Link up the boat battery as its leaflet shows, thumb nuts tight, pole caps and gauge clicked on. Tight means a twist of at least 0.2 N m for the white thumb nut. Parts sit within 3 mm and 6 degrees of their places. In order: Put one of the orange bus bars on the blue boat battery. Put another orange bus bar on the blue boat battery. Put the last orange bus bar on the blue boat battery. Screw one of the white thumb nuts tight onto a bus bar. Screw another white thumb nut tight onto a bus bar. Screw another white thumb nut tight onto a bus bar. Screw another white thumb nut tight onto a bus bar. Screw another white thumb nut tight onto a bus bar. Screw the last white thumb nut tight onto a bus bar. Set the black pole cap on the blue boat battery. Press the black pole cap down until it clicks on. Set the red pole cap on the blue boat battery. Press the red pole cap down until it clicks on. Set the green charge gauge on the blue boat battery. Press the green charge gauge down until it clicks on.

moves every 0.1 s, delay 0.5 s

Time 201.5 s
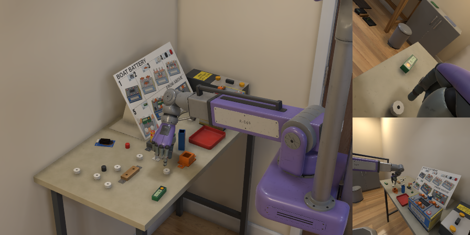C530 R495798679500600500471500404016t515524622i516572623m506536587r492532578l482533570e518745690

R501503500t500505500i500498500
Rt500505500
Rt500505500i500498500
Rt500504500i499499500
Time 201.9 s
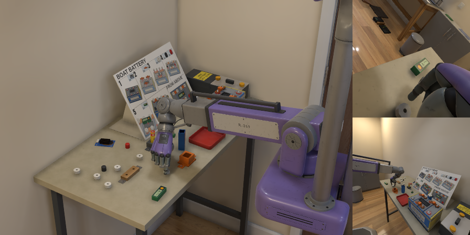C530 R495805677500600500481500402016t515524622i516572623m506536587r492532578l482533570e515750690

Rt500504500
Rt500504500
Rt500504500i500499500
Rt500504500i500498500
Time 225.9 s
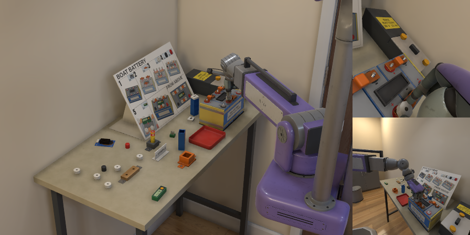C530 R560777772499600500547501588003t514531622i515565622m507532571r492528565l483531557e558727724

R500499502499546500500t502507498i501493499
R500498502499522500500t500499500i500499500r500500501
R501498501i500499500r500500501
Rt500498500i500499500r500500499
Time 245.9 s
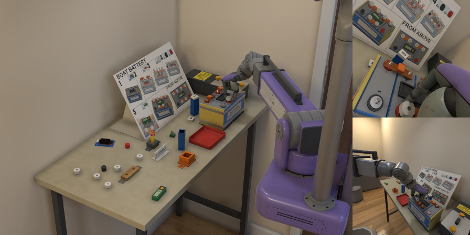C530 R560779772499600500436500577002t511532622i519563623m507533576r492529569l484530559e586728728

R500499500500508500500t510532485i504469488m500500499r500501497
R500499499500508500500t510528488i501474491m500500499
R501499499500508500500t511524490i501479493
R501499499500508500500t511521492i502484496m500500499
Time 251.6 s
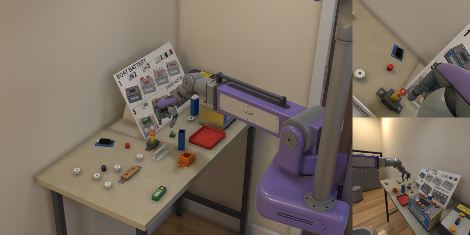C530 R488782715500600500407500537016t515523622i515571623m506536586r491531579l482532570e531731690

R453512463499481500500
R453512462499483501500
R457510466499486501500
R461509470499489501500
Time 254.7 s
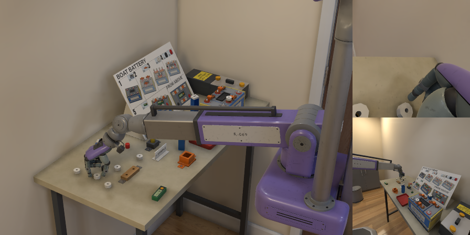C530 R430806668500600500401500490016t515523622i515571623m506536586r491531579l482532570e480751666

Ri500496500
Ri500495499
Rt499504500i500494499
Ri500496499
Rt500499500i500504501
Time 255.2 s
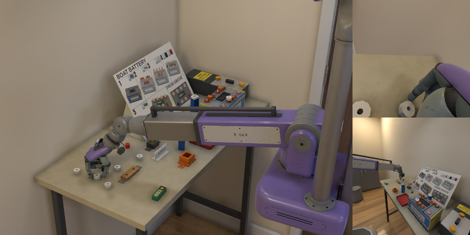C530 R430807669500600500401500490014t515524622i515570623m506536586r491531579l482532570e480752667

Rt501505498i500499500m500499499r500500498l501500500
Rt501510497i501493499m500498496r500499496l501499496
Rt501514496i502487497
R501498500m500498496r500499496l502499496
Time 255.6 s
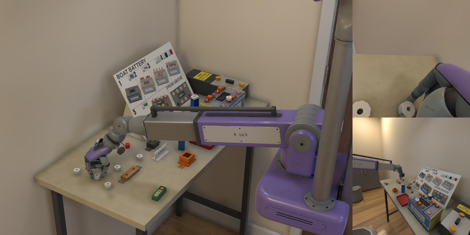C530 R430807669500600500401500490008t515528622i515565622m506536586r491531579l482532570e480752667

R501493500m501498496r500499496l502500496
R501487500m501499496r500499496l501500496
R501482500m500499496r500499496l501499496
R501481500m500499496r500499496l500499496
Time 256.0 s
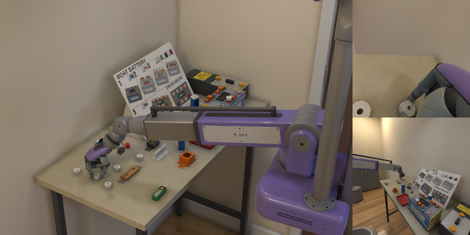C530 R430807669500600500401500490004t515531621i515566623m506535584r492531576l482532567e480752667

R501487500m500499496r500499496l500499496
Rm500499496r500499496
Rm500499496r500499496l500500498
Rm500499496r500500496l500501498
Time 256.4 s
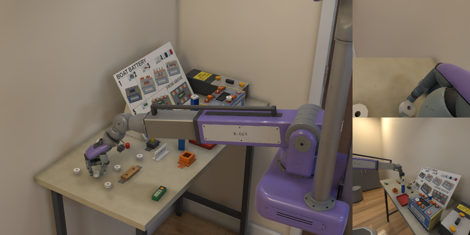C530 R430802669500600500401500490003t515531621i516565622m507533579r492530572l484531562e480748666

R502498502
R509493507
R518488513t502512496m500501498r500500497
R529487523
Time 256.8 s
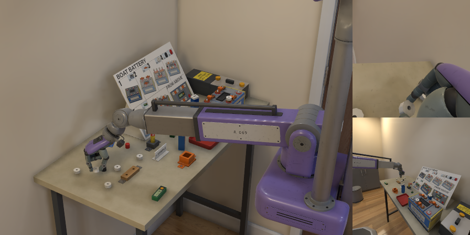C530 R430799669500600500401500490003t515531621i516565622m507532574r492528567l483530558e480745666

R536489532501499500500
R542490539
R544489542500499500500
R546486542500498500500
R546483541
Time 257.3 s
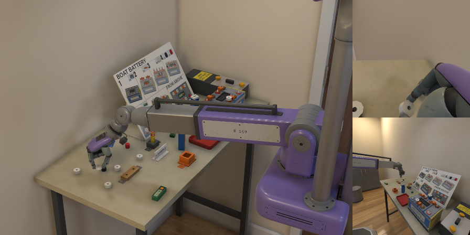C530 R435796672500600500401500490003t515531621i516565622m507532571r492528565l483531556e487742671

R546482540501499499500
R546482540501499499500
R547482540
R547483540501499500500
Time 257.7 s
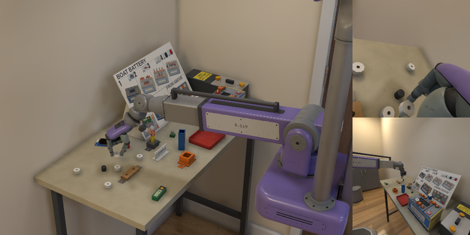C530 R453792689499600500401499488003t515531621i516565622m507533570r492528564l483531556e504738685

R546486540501498500500
R545486541
R546486542500499499500
R546487540501499499500
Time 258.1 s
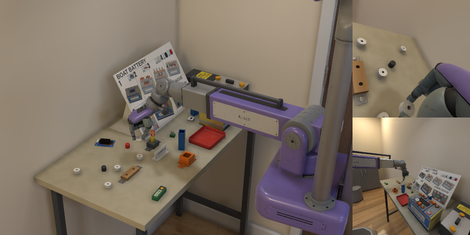C530 R473784707499600501401500486003t515531621i516565622m507533570r492528564l483531556e521732699

R546486540501499499500
R547485540501498499500
R548485540
R547486538500499499500
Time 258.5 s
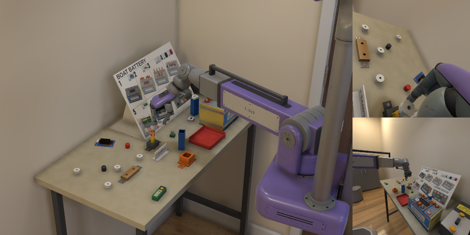C530 R493778724498600502401499484003t515531621i516565622m507533570r492528564l483531556e538727713

R547487539500499499500
R547490540501499499500
R547494540501499499500
R548498540
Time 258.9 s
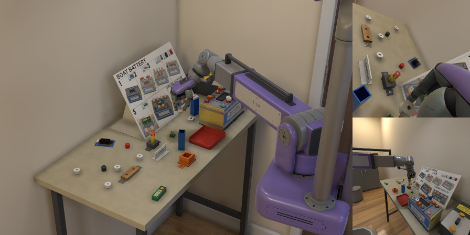C530 R513772741499600503402499482003t515531621i516565622m507533570r492528564l483531556e554722728

R549500538500498499500
R550502536
R546504531499499499500
R539507525498499499500
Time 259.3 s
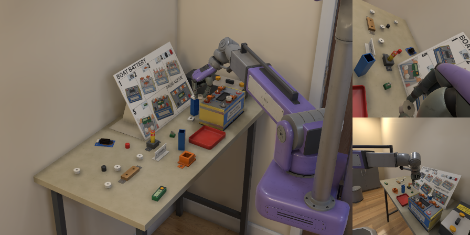C530 R534767758499600503402499481003t515531621i516565622m507533570r492528564l483531556e571718744

R528511518498499499500
R517514511
R509512506499500499500
R504508503
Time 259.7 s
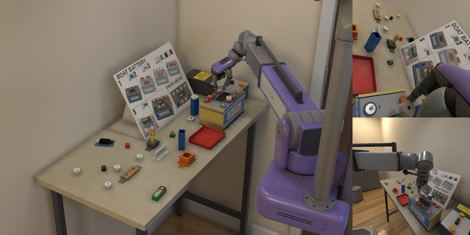C530 R555768775499600503402499479003t515531621i516565622m507533570r492528564l483531556e588719759

R501504501
hold
hold
hold
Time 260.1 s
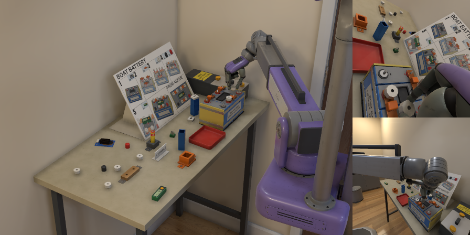C530 R566773782499600500403499478003t515531621i516565622m507533570r492528564l483531556e595724767

hold
R499500499
R499500498
R499499498
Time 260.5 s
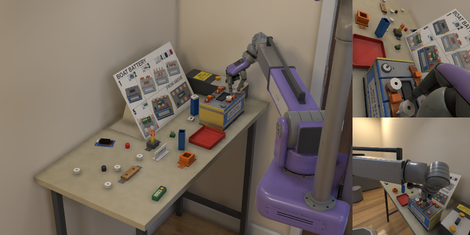C530 R567775782500600500403500478003t515531621i516565622m507533570r492528564l483531556e595725767

hold
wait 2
R500501500
R500504500
R500505499
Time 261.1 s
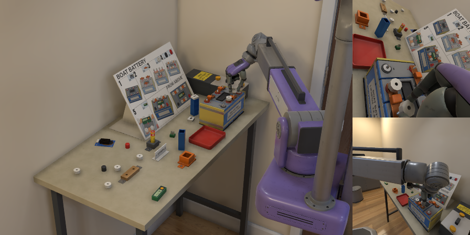C530 R567775782500600500403500478003t515531621i516565622m507533570r492528564l483531556e595725767

R500505499
R500505499
R500504499
hold
hold
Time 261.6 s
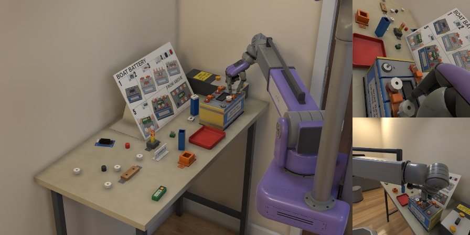C530 R567777782500600500403500478003t515531621i516565622m507533570r492528564l483531556e595726767

R500500500500521500500
R500500499500543500500
R500499498501551500500
R500499499501552500500
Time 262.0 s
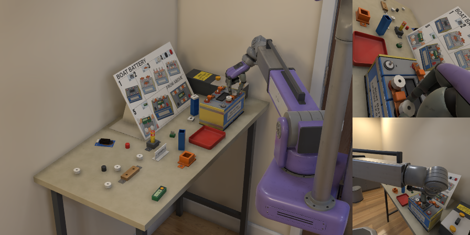C530 R567778782500600500403500478003t516531621i516565622m507533570r492528564l483531556e595728767

R500499499501552501500
R499499499501552500500
R499500499501552499500
R499500499501549499500t503512496i501489498
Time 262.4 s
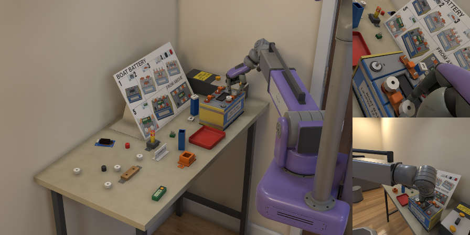C530 R567778782500600499404500528003t515531621i516565622m507533570r492528564l483531556e596728753

R500499500501531499500
R500499500501511499500
hold
hold
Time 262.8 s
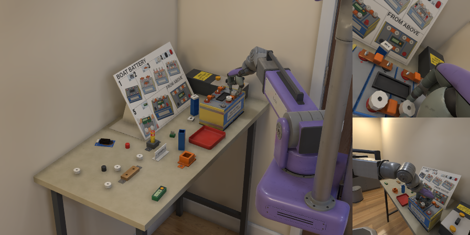C530 R567778782500600499451500587003t515532621i516565622m507533570r492528564l483531556e588728735

hold
hold
R500501500
hold
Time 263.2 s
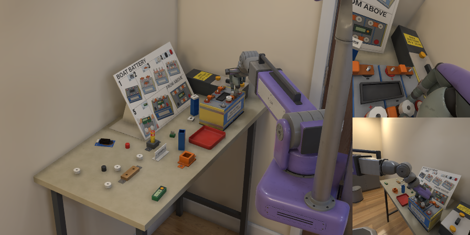C530 R567778782500600500477500597003t515531621i516565623m507533570r492528564l483531556e582728731

hold
R500500500500498500500t502506498i501494499r500500499
R500499500500492500500t500499500i500499500r500500501
R500496500500474501500i500501500r499500500
R500493500500455501500r500500499
R500494501501445501500t499499500i500501500r500500499
R500497501500444501500
R501499500500444500500
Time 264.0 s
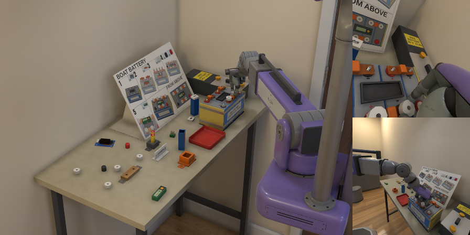C530 R567778782500600500474500597003t516531621i516566623m507533570r492528564l483531556e583727732

R501499500500444500500i500499500
R500499500499444501500i500499500
R500499500498444500500i499500500m499504517r499503513l499501515
R500501500499444499500t500504501i500497500
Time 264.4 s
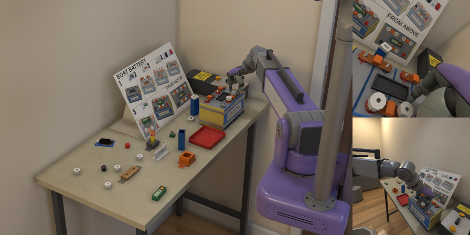C530 R567777782500600501420500560006t515529621i516567623m507533570r492528564l483531556e594726746

R500502500499447499500i500495499
R500501499499463500500t500499500i500498500
R499500499499482500500t500504498i501494499m500500499r500500499l501501500
R500500499499492499500t501510496i502489498m500498496r500499496l501500497
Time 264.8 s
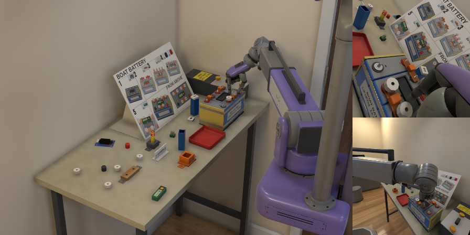C530 R567777782499600501402500481006t515529621i516567623m507533571r492528565l483531556e594726768

R500499500499500499500t500514495i502486497l502499496
R500499500500523500500m500498496r500499496l502499496
R501499499500546500500m501498496r500499496l502500496
R501499499500557501500m501498496r500499496l501499496
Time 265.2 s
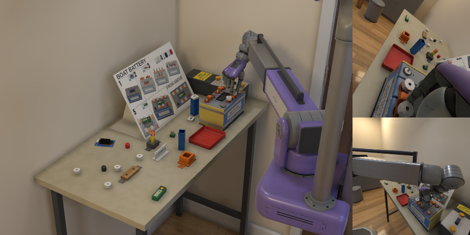C530 R567777782499600501433500426007t515529622i515566623m506536587r491531578l482532570e586727780

R500499499500558501500t502512496m500499496r500499496l501499496
R500499499501558500500m500499496r500499496l501499496
R500499500501559500500m500499496r500499496
R500499500502559500500m500499496r500499496l500500498
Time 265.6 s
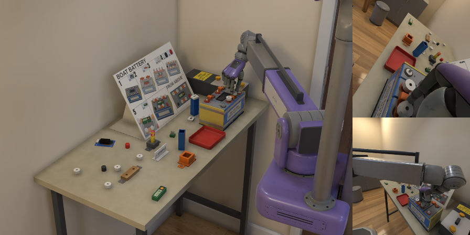C530 R567777782500600500419500441004t515531621i516565623m506534582r491530574l483531566e591727774

R500499500502558500500m500499496r500499496l500501498
R500498499502558500500
R500498500502556500500t502512496m500500497r500500496l500501499
R500498500501555499500
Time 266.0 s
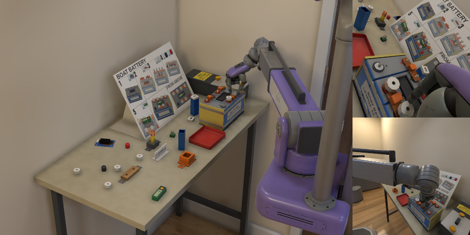C530 R567778782500600499403500524003t514531621i516565623m507533577r492529570l484530560e596727752

R500498500501554499500
R500499500501556499500m500501498r500501497
R500499499500557499500
R500499499500558499500
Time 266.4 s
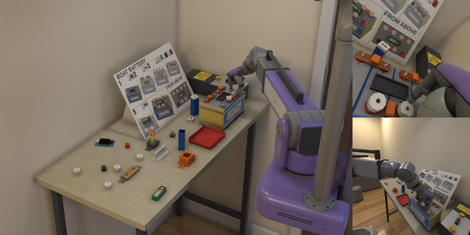C530 R567777782499600500456500590003t515531621i516564623m507532573r492528566l483531557e585727733

R499499500500559498500
R499499500499559498500
R500499500499558499500
R500499500499559499500
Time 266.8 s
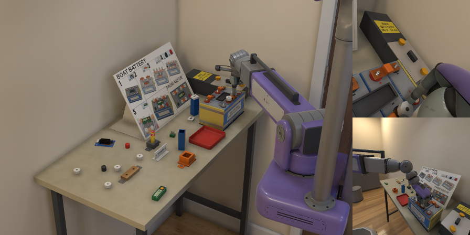C530 R567778782499600500536500593003t514530621i516564622m507532571r492529564l483531557e566727732

R500499500499558500500t503511497i501489498r500500499
R500498500499540500500t501505499i500495499
R500497499498517499500t500499500i501500500r499500500l500500499
Ri500501500r499500500l500500499
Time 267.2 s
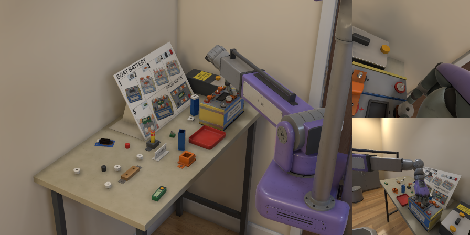C530 R567778782499600501595500532003t514530621i516564623m507533570r492529564l483531557e550727749

R500498499499500500500t500499500r500500499l500500501
Rr501500500l500500501
Rt500498500i500502500
hold
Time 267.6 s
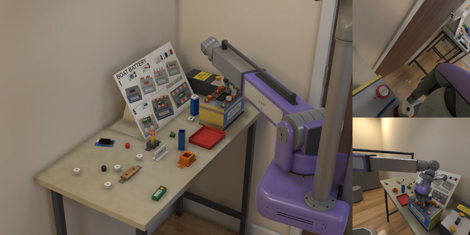C530 R567777782500600501594501465004t514530622i515565623m507533570r492529564l483531557e548727765

hold
Rt501499500m500501504r499501506l500500505
R500498499t501499500i499501500m500501510l500500509
Rm500500510l501499508
Ri500501500m499502509r500500506l500501505
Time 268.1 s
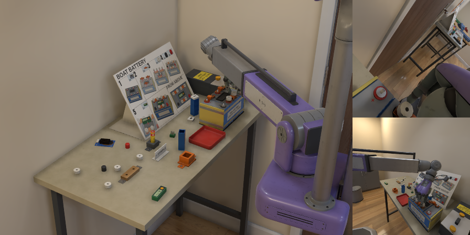C530 R567777782500600500593500464008t514528622i516567623m507533570r493529564l482531557e548727765

Ri500501500m499503505r500500505l500502504
Rm500503505r500500505l500502504
R501499500500493500500r499501503
R501499500500471500500
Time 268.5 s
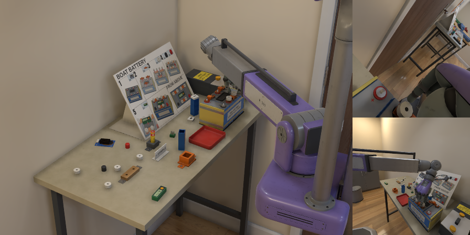C530 R567777782500600500593500464010t514526622i515568623m507533578r492530570l482531563e548726765

R500498499500452500500m500500502r500501501l500500502
R500498498501444499500r500501501
R500498498501442500500
R500498498501443500500l500500502
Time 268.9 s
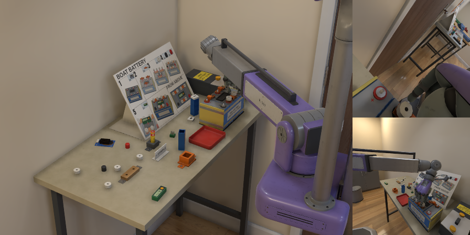C530 R567777782500600500595500468012t515526622i515569623m507536585r492530576l482532568e548726764

R501498499502442500500
R501499499502443500500
R501499499501443500500
R500498500501444501500
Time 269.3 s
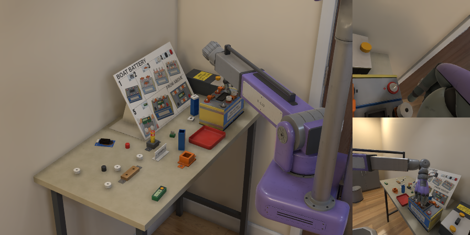C530 R567777782500600499590500544012t515526622i515569623m507536587r491531578l482532569e553726744

R501498500501444501500
R501499500501446501500
R500499500500445502500
R500499500500445502500
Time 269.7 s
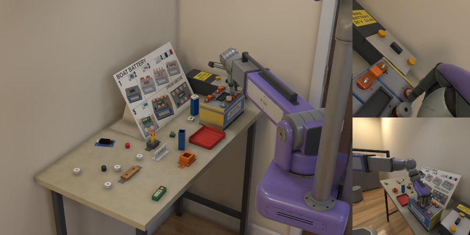C530 R567777782501600500526500597012t515526622i515569623m507536587r491531578l482532571e570726730

R501499500500442501500
R501499500500442501500
R500499500499442501500
R500499500499442500500
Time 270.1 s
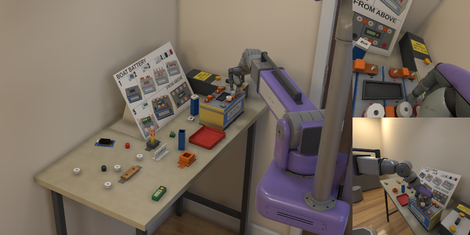C530 R567777782501600500447500585012t515526622i515569623m507536587r491531578l482532571e588726735

R500499500499442500500t500501500i500501500
R500501500498442500500t500504500i500498500
R499502500498446500500i500494500
R499501500499463500500t500504500i500493499
